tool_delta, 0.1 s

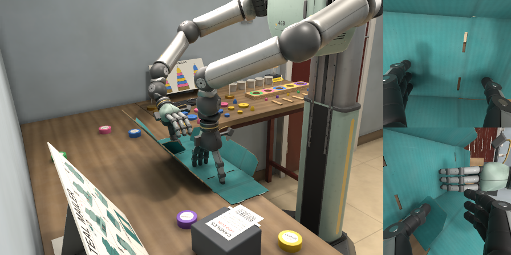R -60 482 1112, 39 57 -72, 27 -82 -50, 59, tips 0 -38 145, 23 38 147, 0 38 146, -23 38 147. L 38 547 988, 0 100 0, 47 0 -88, 125, tips 0 72 145, 23 -70 147, 0 -70 147, -23 -71 146. Base. Camera 566, -2 37 93, 100 5 0

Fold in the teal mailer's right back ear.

R506494490500500500501t500500500i500501500m500500500r500500500 L503501513499500500485t500492502i500506502m500502501 B500500500
